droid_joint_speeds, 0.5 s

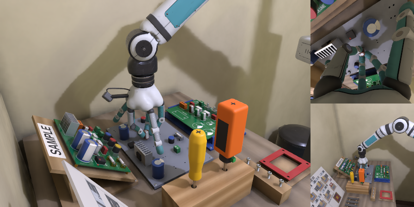R joints -1 57 73 0 50 152, 713 17 30, 0 0 -100, -87 -50 0, 10, tips 0 -13 146, 105 -34 136, 8 11 146, -8 11 146, -99 -32 140. Torso joints 714. Base. Camera 790 604 420, -16 -88 -45, -98 19 -3

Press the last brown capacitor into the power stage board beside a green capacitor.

[0.00, -0.32, 0.39, 0.00, -0.07, 0.00, 1.00, 0.000, 0.000, 0.000, -0.006, 0.002, 0.005, 0.000, 0.000, 0.000, 0.000, 0.000, 0.000, 0.000, 0.000, 0.000, 0.000, 0.000, 0.000, 0.000]
